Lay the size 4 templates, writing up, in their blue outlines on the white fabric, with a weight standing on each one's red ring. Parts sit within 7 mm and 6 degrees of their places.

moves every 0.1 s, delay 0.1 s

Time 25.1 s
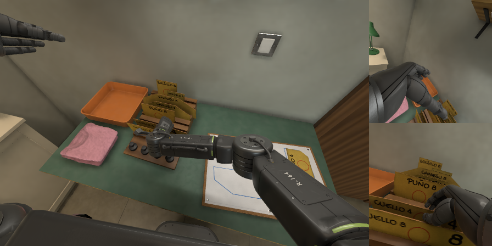C552 R473641356469584545547472584010t513528604i520550606m505550605r491534555l482533550e545592292 L434532330556546569581489442081t513510603i518411604m503411605r489410602l476412586e376531237

R499502498t500504500i500494500m500495500
Rt500504500m500495500e500507495
R500499497t500504500m500498499
Rt501506498i499496498m500497498
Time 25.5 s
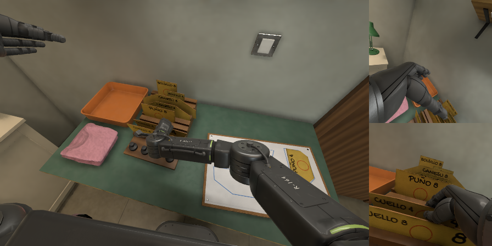C552 R472643356469584545547472584000t513532605i521544606m505544606r491534555l482533550e544595290 L434532330556546569581489442081t513510603i518411604m503411605r489410602l476412586e376531237

Rt502514494i497491497m499494496r500500498l500500498
Rt503522489i496489495m499489494l501500498
Rt503523489i496488495m499489494r500500498
Ri497487494m499489494r500500498l501500498
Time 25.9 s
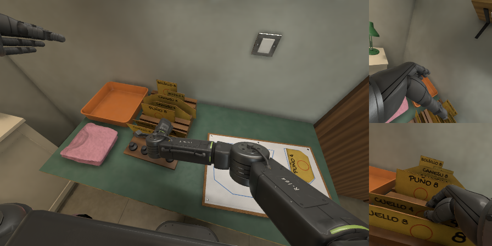C552 R472643355469584545547472584000t512533604i519543606m505544605r492534554l482533549e544596290 L434532330556546569581489442081t513510603i518411604m503411605r489410602l476412586e376531237

Rr500500498
Rr500500498l500500498
Ri499488495r500500498l500500498
Re499493504
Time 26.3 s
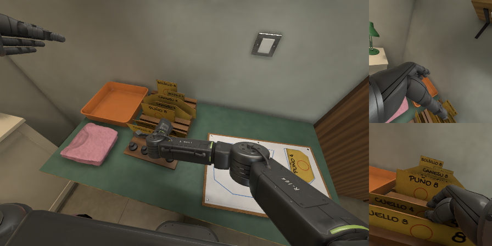C552 R472643355469584545547472584000t512533604i518542605m503543605r492534552l482533547e544596290 L434532330556546569581489442081t513510603i518411604m503411605r489410602l476412586e376531237

Ri497489495r500500498l500500498e498488508
R501496499
R501491499r500501498l500501498
R501481498e505498501
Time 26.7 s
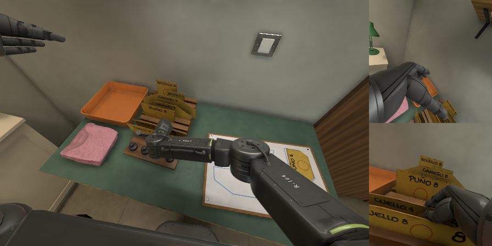C552 R472642355469584545547472584000t512533604i523541605m503543605r492534550l482533545e544593292 L434531330556546569581489442081t513510603i518411604m503411605r489410602l476412586e376531237

R500470497
R503463496499499500500
R505460495498498501500r500501499l500501499e513472517
R511461494497498501500e516447527
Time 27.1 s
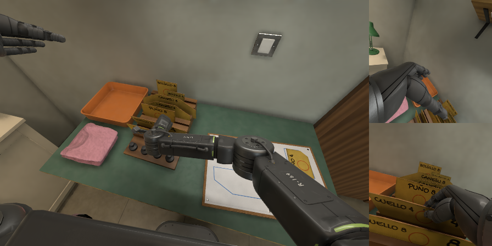C552 R472634355469584545547473584000t512533604i523541605m503543605r492535548l482534543e547591293 L434532330556546569580489442081t513510603i518411604m503411605r489410602l476412586e376531237

R527465493494498502500e531443526
R545470491489498503500e550451517
R561479489485497504500t504523489i494489495r499501499e569467504
R571487487483495505500e578475493
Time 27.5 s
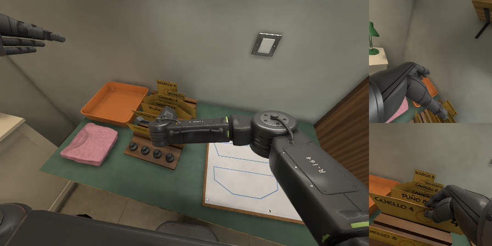C552 R480622352466586539545479587000t512533604i523541605m503543605r492535547l482535543e558575300 L434532330556546569580489442081t513510603i518411604m503411605r489410602l476412586e376531237

R576497486482495505500e580482483
R577502486482495505500e578484475
R576507486481495505500e573491467
R576509486481495506500
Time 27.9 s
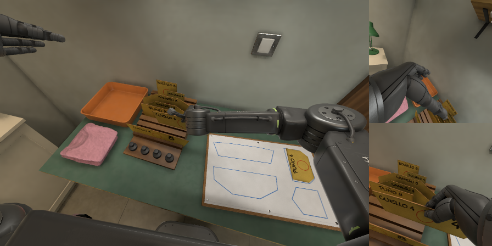C552 R504620347459589519541499591000t512533604i520542606m503543605r491536547l482535543e584568296 L434532330556546569580489442081t513510603i518411604m503411605r489410602l476412586e376532237

R576512486481495506500
R576513486482495506500
R576516486482495505500
R576519487482496505500e536489463
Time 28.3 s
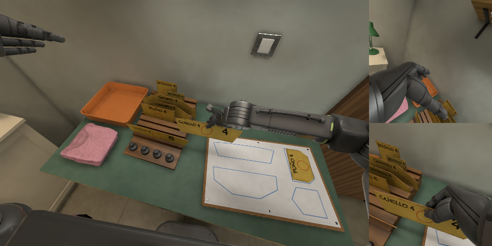C552 R529623342452588497535522591000t512533604i520542606m503543605r491536547l482535543e606566282 L434532330556546569580489442081t513510603i518411604m503411605r489410602l476412586e376532237

R574523487482496505500
R571526488482496505500
R565532488482495504500
R557536490483496504500t504523489i496487494
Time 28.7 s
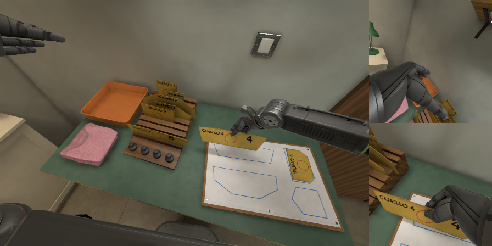C552 R554631337448582476528543586000t512533604i520542606m503543605r491536547l482535543e616563270 L434532330556546569580489442081t513510603i518411604m503411605r489410602l476412586e375532237

R543534492486496503500
R529528494490497502500
R515517496i493487494m501489494
hold
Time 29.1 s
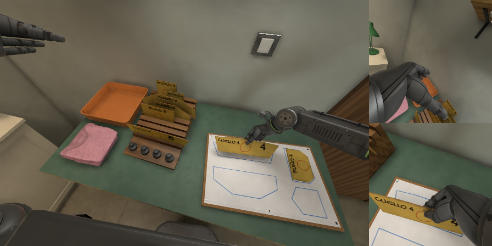C552 R571642334446574459522559578000t512533604i523540605m503543605r491536547l482535543e617568268 L434532330556546569581489442081t513510603i518411604m503411605r489410602l476412586e375532237

R501501499500500500500
Rm498491495
hold
R500500499500500499500
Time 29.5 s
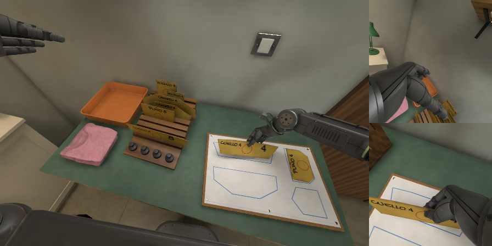C552 R573644333446573458521560577000t512533604i521540605m506543605r491536547l482535543e617569268 L434532330556546569581489442081t513510603i518411604m503411605r489410602l476412586e375532237

R499503499498502496500i495489494m500488493
R499506498496505493500
R498509498495506492500
R499510498495506492500t506524489i494488494m499489494
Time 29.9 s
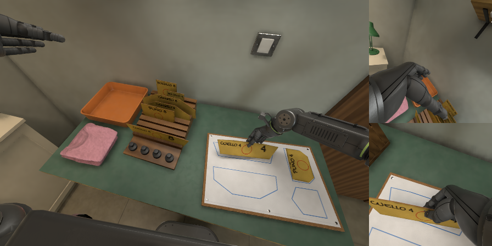C552 R572645333447574458525561575000t511533604i521540605m505544605r491536547l482535543e616569269 L434532330556546569581489442081t513510603i518411604m503411605r489410602l476412586e375532237

R499509499497504494500
R499508498t504519492i495490495m499492496
Rt501508497i498496498m500497498
Rt500499500i501500500m500501500
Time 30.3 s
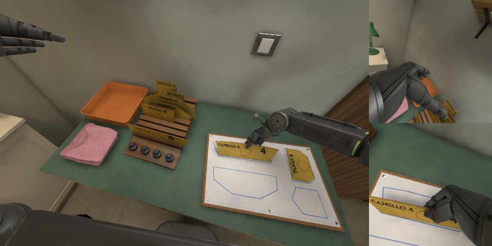C552 R572649333451576457534562571000t512533604i521540605m506544605r491536547l482535543e614569272 L434532330556546569581489442081t513510603i518411604m503411605r489410602l476412586e375532237

Ri501500500
Rt500498500i501501500m500502500
Rt500498500i501504501m500502500
Rt500495500i501506499m500506500r500500501l500500501
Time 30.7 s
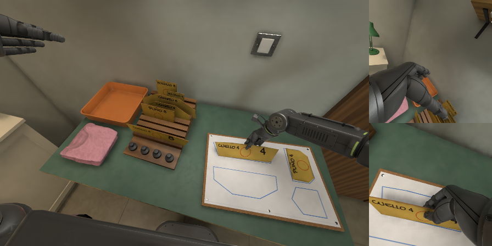C552 R572649333451576457534562571000t511531604i522542605m506545606r491536547l482535543e614569272 L434532330556546569581489442081t513510603i518411604m503411605r489410602l476412586e375532237

Rt501493500i500511500m500507500r500499504l500499503
Rt501496500m499506500r500499503
Ri498505500r500498505l500499503
R501500500i498501500r500500503
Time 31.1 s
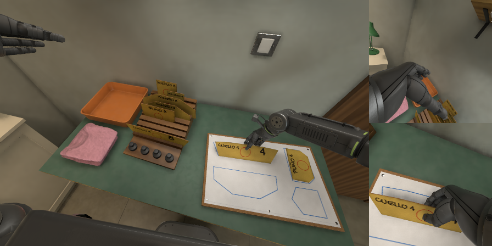C552 R572649333451576457534562571014t512525604i522552605m506552606r491535550l481534545e614569272 L434532330556546569581489442081t513510603i518411604m503411605r489410602l476412586e375532237

R501503502i498500500r500501503l501498503
R501507505r500500502
R502511509l501499502
R503513513
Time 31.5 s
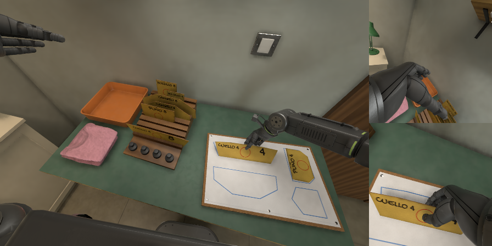C552 R572651334451576457534562571016t512525604i520553605m505554606r491535553l482532548e613570272 L434532330556546569581489442081t513510603i518411604m503411605r489410602l476412586e375532237

R503510515r500500501l500500501
R503505516
R502501514e489501512
R502500511r500499501l500501501
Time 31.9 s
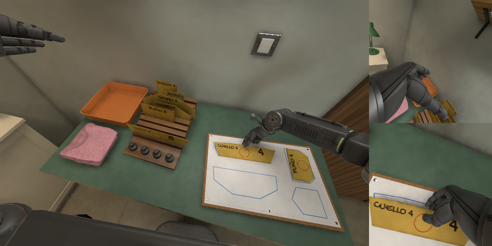C552 R573654339451575457534562570016t512525604i520553605m505554606r491535555l482532549e609573276 L434532330556546569581489442081t513510603i518411604m503411605r489410602l476412586e375532237

hold
hold
R500499500
hold
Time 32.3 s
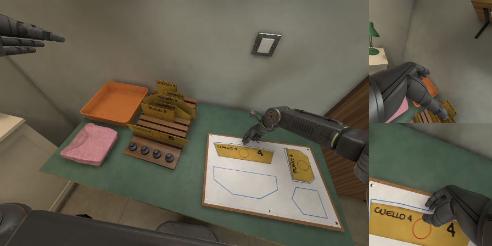C552 R574654342451576457534562571016t512525604i520553605m505554606r491534556l482533550e607573278 L434532330556546569581489442081t513510603i518411604m503411605r489410602l476412586e375532237

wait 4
R499499499
hold
hold
hold
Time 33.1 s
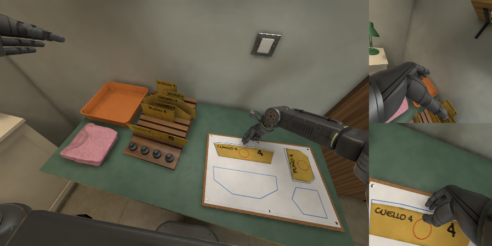C552 R573654342451576457534562571016t512525604i520553605m505554606r491534556l482533550e607573279 L434532330556546569581489442081t513510603i518411604m503411605r489410602l476412586e375532237

R501492501
R502483503501499500500
R502477500504495499500
R501477494509490497500
R500484484515482494500
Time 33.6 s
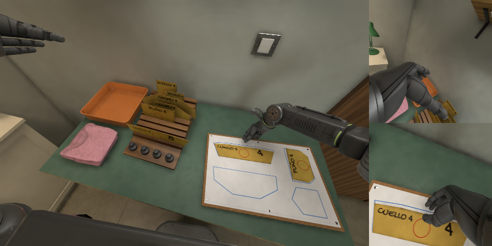C552 R574650343452576457533561572016t512525604i520553605m505554606r491534556l482533550e608571278 L434532330556546569581489442081t513510603i518411604m503411605r489410602l476412586e375532237

R498491475519477491500
R496497469521473488500
R495501467521472486500
R494503466521472484500
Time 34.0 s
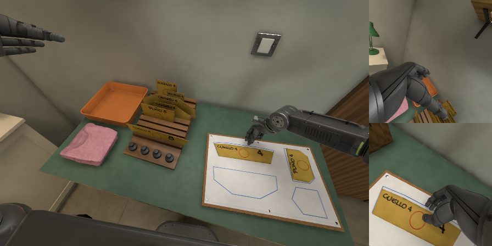C552 R574646336470589465518542589016t512525604i520553605m505554606r491534556l482533550e616567270 L434532330556546569580489442081t513510603i518411604m503411605r489410602l476412586e375532237

R494505466520473483500
R495506467520474481500
R495509468519475480500
R495512469518476478500e505509485
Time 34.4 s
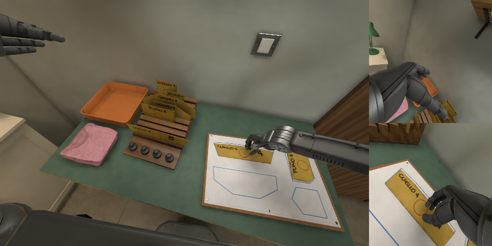C552 R573648326499599483493517598016t512525604i520553605m505554606r491534556l482533550e621567261 L434532330556546569580489442081t513510603i518411604m503411605r489410602l476412586e375532237

R495514472517478477500
R496515479514482481500
R497516487510488487500
R499515495505494493500
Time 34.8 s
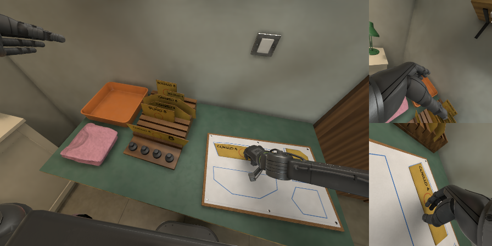C552 R572653317526596507469502595016t512525604i520553605m505554606r491534556l482533550e622571256 L434532330556546569581489442081t513510603i518411604m503411605r489410602l476412586e375532237

R500512500
R502507505
R502503507
R503502508
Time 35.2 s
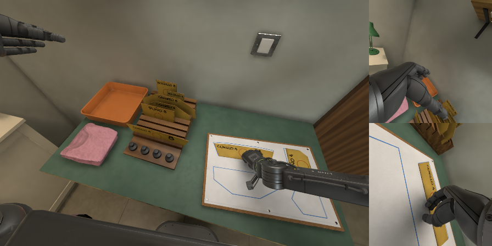C552 R572657316532594512464500593015t512525604i520552605m505554606r491534556l482533550e621574257 L434532330556546569581489442081t513510603i518411604m503411605r489410602l476412586e375532237

R503501507i500503501
R502501505500500500500i501505501
Ri501507502
hold
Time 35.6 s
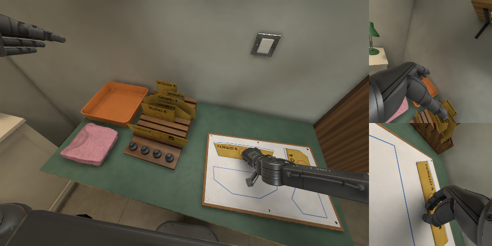C552 R573657319532594512464500593014t512525604i519549604m505554606r491534556l482533550e621574258 L434532330556546569581489442081t513510603i518411604m503411605r489410602l476412586e376532238

Ri501509503
Ri501509503
Ri502510503
R501501500i502510502
R502500498i502511502
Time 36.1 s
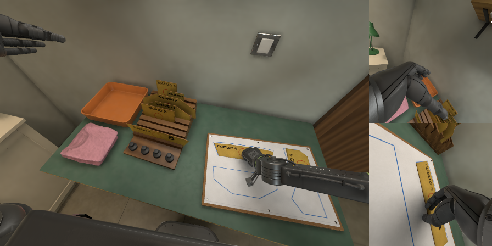C552 R573657319532594513464500593014t512525604i519550605m505554606r491534556l482533550e621574258 L434532330556546569581489442081t513510603i518411604m503411605r489410602l476412586e375532238

R502499495i502512502
R502500492
R502501491
R501502493
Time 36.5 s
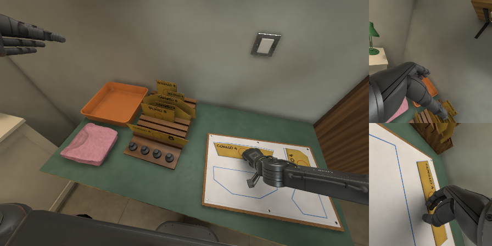C552 R573657318532594513464500593018t512525604i520557606m505554606r491534556l482533550e621574257 L434532330556546569581489442081t513510603i518411604m503411605r489410602l476412586e375532237

R501503496i501503501
R500503499i501500500
R500503501i501498500
R501503502i501497500
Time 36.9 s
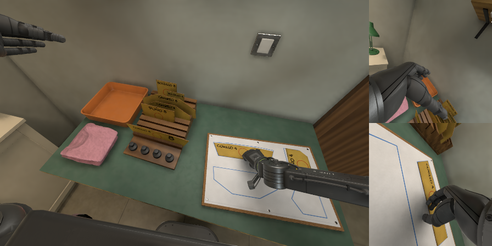C552 R573657317532594513464499593019t512525604i520559606m505554606r491534556l482533550e622574256 L434532330556546569581489442081t513510603i518411604m503411605r489410602l476412586e376532238

R501503503i501497500
R501503504i501497500
R501503504
Ri501499500
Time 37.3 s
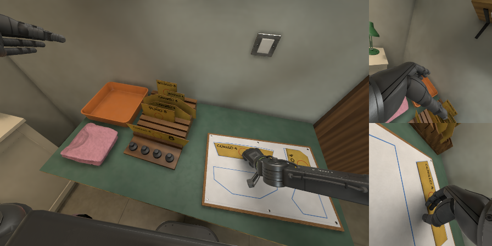C552 R573657318531594513464499593016t512525604i520554606m505554606r491534556l482533550e622574257 L434532330556546569581489442081t513510603i518411604m503411605r489410602l476412586e376532238

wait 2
Ri500502501
hold
R502502499
R503498498
R502493497i500503501
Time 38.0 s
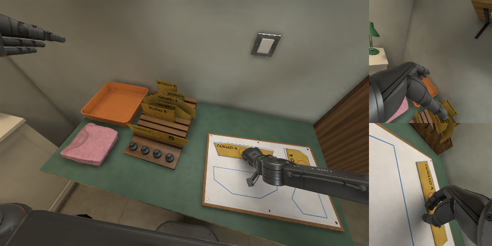C552 R573657319531594513464499593015t512525604i520552605m505554606r491534556l482533550e621574257 L434532330556546569581489442081t513510603i518411604m503411605r489410602l476412586e376532238

R500482497500502501500
R494470499502504503500i500499500m500499500e505487498
R484460506504510508500t500501500i500498499
R473455516507514512500
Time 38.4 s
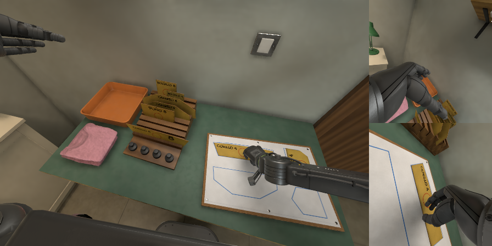C552 R572650318530595513467498594016t512525604i520554606m505553606r491534556l482533550e622572256 L434531330556546569581489442081t513510603i518411604m503411605r489410602l476412586e375532237

R462456526508517517500
R455461533509519519500
R450466537510519520500e475512537
R447470539511519521500e469515540
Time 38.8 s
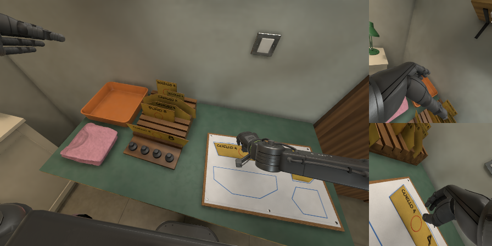C552 R558635328514598517488484598014t513526604i520553605m505553606r491534556l482533550e620571262 L434531330556546569581489442081t513510603i518411604m503411605r489410602l476412586e375532238

R445473539511518521500e465516540
R445476540511518522500e460520538
R445479541511517522500e457522535
R445483541511516523500e453524531
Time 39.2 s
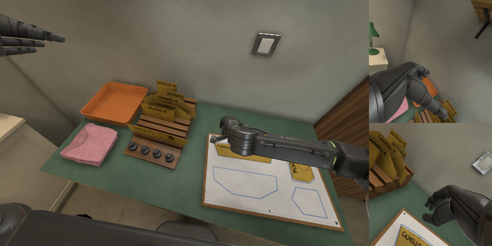C552 R539626342494596528516473595014t513526604i520553605m505553606r491534556l482533550e608576275 L434532330556546569581489442081t513510603i518411604m503411605r489410602l476412586e376532237

R447490541511515523500e451524527
R450495539511514522500e451524522
R461500531509511517500e458521515
R473503522507508513500e468516509
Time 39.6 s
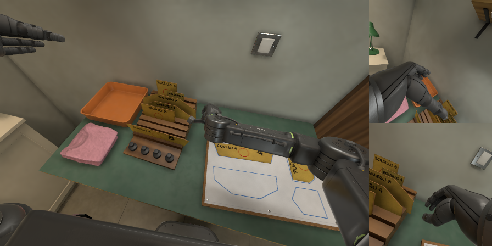C552 R520623357476587542540470586014t513526604i520553605m505553606r491534556l482533550e592584285 L434531330556546569581489442081t513510603i518411604m503411605r489410602l476412586e376532237

R486503512
hold
hold
hold
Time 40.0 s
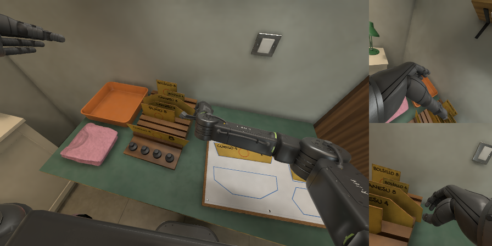C552 R515624362471583547547470583014t513526604i520553605m505553606r491534556l482533550e584588288 L434532330556546569581489442081t513510603i518411604m503411605r489410602l476412586e376532237

hold
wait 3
R502499499
hold
hold
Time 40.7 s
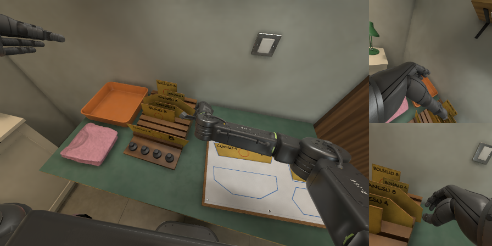C552 R515624362471583547547469583014t513526604i520553605m505553606r491534556l482533550e584588288 L434532330556546569581489442081t513510603i518411604m503411605r489410602l476412586e376532237

hold
hold
R501495499e499496500 L501495499e500494500
R501487499e499488500 L501487499e500486500
R501477499e499479500 L501477498e500478500
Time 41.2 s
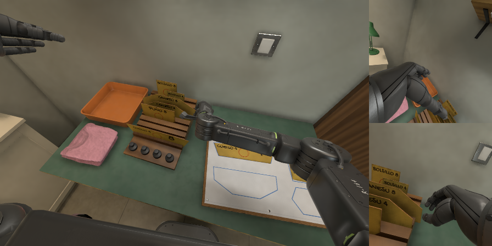C552 R515624362471583547547469583014t513526604i520553605m505553606r491534556l482533550e584589288 L434532330556546569581489442081t513510603i518411604m503411605r489410602l476412586e376532237

R501470498e500473501 L501470498e500473502
R501467498e500471501 L501466498e500472503
R501468498e500472501 L501468498e500473503
R500471499e499474501 L502472499e500474502
